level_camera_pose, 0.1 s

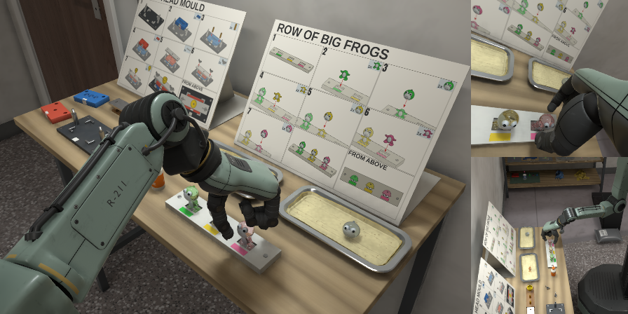R 2 495 504, 1 100 -3, 95 0 30, 27, tips 19 24 149, 19 88 150, 8 53 89, -13 49 79. Camera 551, -2 57 82, 100 3 0
R501624376501600497595500530027t500500500i500500500m500500500r500500500

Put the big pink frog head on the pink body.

R501622376501600497595500530027t500499500
